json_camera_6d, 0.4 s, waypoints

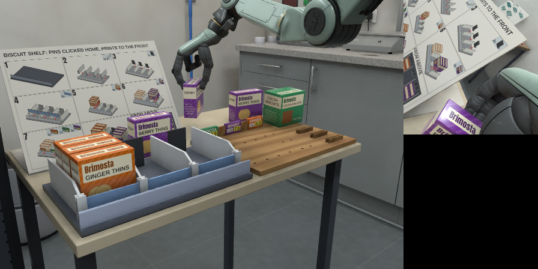R -24 -152 1159, 1 95 31, -98 -5 18, 34, tips 19 30 148, 30 83 150, 8 83 149, -14 52 68. Base. Camera 1151, -1 -95 -31
{"arm": {"position": [-0.024, -0.152, 1.159], "rotation": [-0.190, 0.308, -0.932, -0.982, -0.055, 0.182], "gripper": 0.034, "thumb": [0.019, 0.030, 0.148], "index": [0.030, 0.083, 0.150], "middle": [0.008, 0.083, 0.149], "ring": [-0.014, 0.052, 0.068]}, "base": [0.000, 0.000, 0.000]}

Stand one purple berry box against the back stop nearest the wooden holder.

{"arm": {"position": [-0.006, -0.146, 1.029], "rotation": [-0.481, 0.273, -0.833, -0.877, -0.140, 0.460], "gripper": 0.020, "thumb": [0.020, 0.041, 0.146], "index": [0.030, 0.076, 0.148], "middle": [0.008, 0.078, 0.147], "ring": [-0.014, 0.052, 0.068]}, "base": [0.000, 0.000, 0.000]}
